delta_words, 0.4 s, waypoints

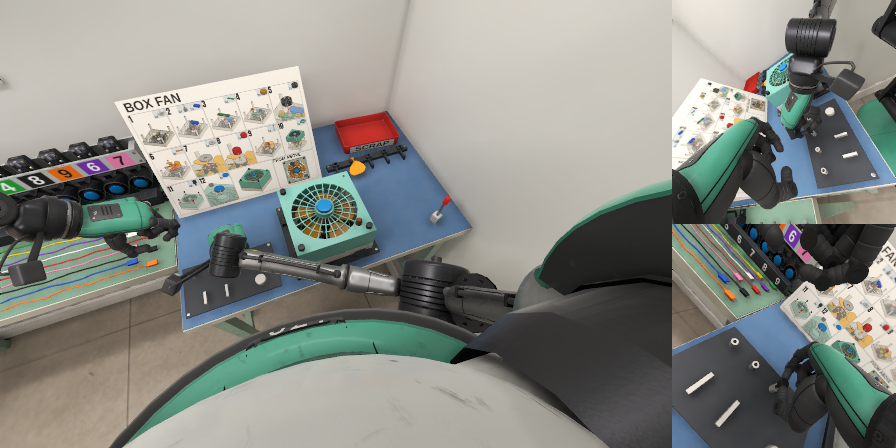R -249 591 249, 0 100 0, -58 0 81, 3, tips 17 34 106, 19 58 109, 6 45 62, -10 43 56, -22 42 51. L -352 473 227, 1 100 1, -82 1 -58, 12, tips 17 -27 106, 17 -66 108, 7 -43 74, -9 -40 66, -22 -39 60. Base. Head -15 59. Camera 1423, 0 86 50, 100 0 0

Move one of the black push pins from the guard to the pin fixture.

R down 9 tipaway 0 close 3t503522486i505478484m500500500r500500500l501500499 L right 1 tipaway 0 close 1t500500500i500500500m500500500r500500499l500500499 B500500500
